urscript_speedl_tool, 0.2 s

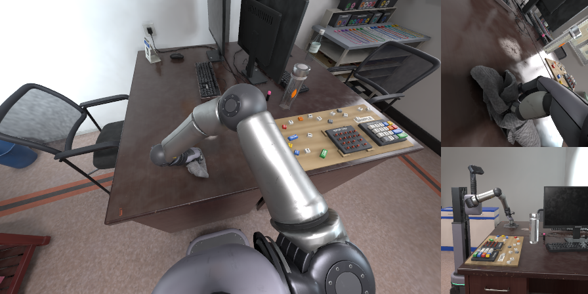R -116 560 315, 0 100 1, 73 -1 68, 0, tips 15 40 101, 20 48 105, 3 44 104, -10 42 103. Base. Camera 573, 0 82 57, 100 0 0

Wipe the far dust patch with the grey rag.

speedl(in_tool([-0.116, 0.209, 0.001, 0.00, 0.00, 0.00]), a=5)
rq_move(255)
set_thumb([0.000, 0.000, 0.000])
set_index([0.000, 0.000, 0.000])
set_middle([0.000, 0.000, 0.000])
set_ring([0.000, 0.000, 0.000])
set_base([0.000, 0.000, 0.00])
